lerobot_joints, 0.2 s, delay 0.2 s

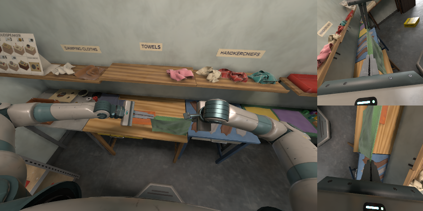R joints 56 37 -64 143 -135 113 173, 496 -160 1104, 48 0 -88, 88 1 48, 3. L joints 67 61 -94 129 66 -18 -35, 497 89 1100, 29 -82 -49, -86 0 -51, 2. Torso joints 883. Base. Camera 129 10 1607, 67 7 -74, 10 -100 0
{"right_j1.pos": 55.7, "right_j2.pos": 37.4, "right_j3.pos": -63.9, "right_j4.pos": 142.6, "right_j5.pos": -135.3, "right_j6.pos": 112.8, "right_j7.pos": 173.4, "right_grip.pos": 2, "left_j1.pos": 67.2, "left_j2.pos": 61.2, "left_j3.pos": -93.9, "left_j4.pos": 129.2, "left_j5.pos": 65.7, "left_j6.pos": -18.1, "left_j7.pos": -35.1, "left_grip.pos": 2, "t1.pos": 882.6, "forward.pos": 0.0, "left.pos": 0.0, "turn_left.pos": 0.0}

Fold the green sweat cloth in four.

{"right_j1.pos": 55.6, "right_j2.pos": 37.7, "right_j3.pos": -63.8, "right_j4.pos": 141.8, "right_j5.pos": -135.4, "right_j6.pos": 112.1, "right_j7.pos": 172.7, "right_grip.pos": 0, "left_j1.pos": 66.9, "left_j2.pos": 61.0, "left_j3.pos": -93.5, "left_j4.pos": 128.9, "left_j5.pos": 65.1, "left_j6.pos": -18.7, "left_j7.pos": -34.2, "left_grip.pos": 0, "t1.pos": 882.5, "forward.pos": -14.6, "left.pos": 0.5, "turn_left.pos": 0.1}
